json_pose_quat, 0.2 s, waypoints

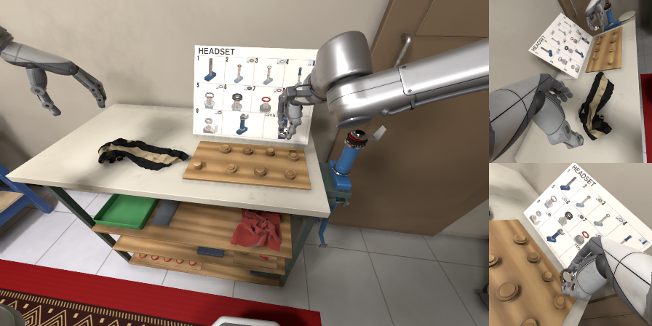R 600 -67 107, 5 3 -100, 93 36 6, 16, tips 15 28 134, 16 72 135, 7 48 68, -11 47 60. L 554 481 177, 0 0 -100, -64 77 0, 81, tips 11 -2 134, 25 -100 136, 7 -100 135, -11 -100 131. Base. Head 5 42. Camera 137 9 390, 74 6 -67, 9 -100 0
{"right": {"position": [0.600, -0.067, 0.107], "rotation": [0.015, 0.567, 0.823, 0.027], "gripper": 0.016, "thumb": [0.015, 0.028, 0.134], "index": [0.016, 0.072, 0.135], "middle": [0.007, 0.048, 0.068], "ring": [-0.011, 0.047, 0.060]}, "left": {"position": [0.554, 0.481, 0.177], "rotation": [0.001, -0.341, 0.940, 0.001], "gripper": 0.081, "thumb": [0.011, -0.002, 0.134], "index": [0.025, -0.100, 0.136], "middle": [0.007, -0.100, 0.135], "ring": [-0.011, -0.100, 0.131]}, "base": [0.000, 0.000, 0.000], "head": [0.088, 0.732]}

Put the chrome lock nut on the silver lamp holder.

{"right": {"position": [0.586, -0.110, 0.160], "rotation": [0.013, 0.569, 0.822, 0.020], "gripper": 0.001, "thumb": [0.018, 0.058, 0.124], "index": [0.021, 0.042, 0.123]}, "left": {"position": [0.554, 0.482, 0.177], "rotation": [0.001, -0.335, 0.942, 0.002], "gripper": 0.080, "thumb": [0.011, -0.001, 0.134], "index": [0.025, -0.100, 0.135]}, "head": [0.096, 0.723]}
